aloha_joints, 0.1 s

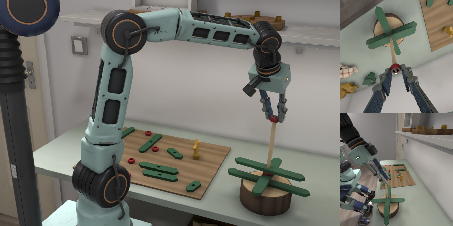R joints 19 6 -31 95 23 57 -44, 447 -340 313, 47 -12 -87, 24 97 0, 26. Torso joints 317. Base. Camera -661 -467 746, 85 36 -38, 39 -92 2
[0.333, 0.111, -0.538, 1.656, 0.410, 0.997, -0.767, 0.19, 0.317, 0.000, 0.000, 0.000]

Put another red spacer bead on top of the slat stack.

[0.337, 0.117, -0.534, 1.706, 0.428, 0.947, -0.794, 0.13, 0.317, 0.000, 0.000, 0.000]
